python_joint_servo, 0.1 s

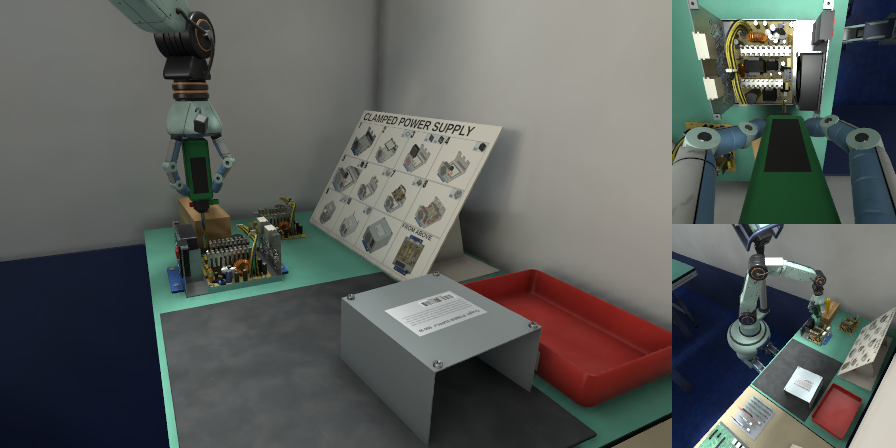R joints -43 9 102 -12 62 -102, 338 286 145, 1 -3 -100, -87 49 -2, 40, tips 0 -28 145, 26 16 145, -22 13 145. Torso joints 93. Base. Camera 247 -522 330, 39 87 -31, 91 -41 1
arm.servo_j([-0.758, 0.149, 1.777, -0.205, 1.081, -1.784])
arm.gripper.move(0.040)
arm.move_thumb(0.000, -0.028, 0.145)
arm.move_index(0.026, 0.016, 0.145)
arm.move_middle(-0.022, 0.013, 0.145)
torso.move(0.093)
base.move(0.000, 0.000, 0.000)

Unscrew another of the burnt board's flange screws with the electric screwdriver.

arm.servo_j([-0.753, 0.162, 1.791, -0.201, 1.057, -1.789])
arm.gripper.move(0.025)
arm.move_thumb(0.000, 0.001, 0.131)
arm.move_index(-0.009, -0.006, 0.123)
arm.move_middle(0.011, -0.007, 0.122)
